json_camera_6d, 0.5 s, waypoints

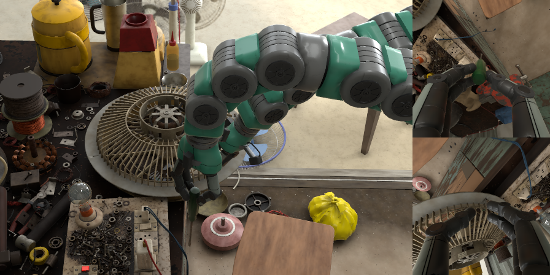R 17 71 1442, -47 63 62, -65 23 -73, 17, tips 0 -18 145, 12 17 146, -12 17 147. L -22 114 1192, -9 75 65, 76 48 -45, 11, tips 0 14 145, 12 -15 146, -12 -13 146. Camera 1163, 3 -74 -67
{"right": {"position": [0.017, 0.071, 1.442], "rotation": [0.599, 0.743, -0.299, -0.648, 0.230, -0.726], "gripper": 0.017, "thumb": [0.000, -0.018, 0.145], "index": [0.012, 0.017, 0.146], "middle": [-0.012, 0.017, 0.147]}, "left": {"position": [-0.022, 0.114, 1.192], "rotation": [0.649, -0.450, 0.613, 0.755, 0.480, -0.446], "gripper": 0.011, "thumb": [0.000, 0.014, 0.145], "index": [0.012, -0.015, 0.146], "middle": [-0.012, -0.013, 0.146]}}

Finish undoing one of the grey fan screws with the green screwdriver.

{"right": {"position": [-0.015, 0.099, 1.461], "rotation": [0.734, 0.657, -0.172, -0.584, 0.482, -0.653], "gripper": 0.017, "thumb": [0.000, -0.018, 0.145], "index": [0.012, 0.017, 0.147], "middle": [-0.012, 0.017, 0.147]}, "left": {"position": [-0.021, 0.116, 1.191], "rotation": [0.655, -0.447, 0.609, 0.750, 0.485, -0.450], "gripper": 0.000, "thumb": [0.000, -0.004, 0.137], "index": [0.012, 0.002, 0.139], "middle": [-0.012, 0.000, 0.141]}}
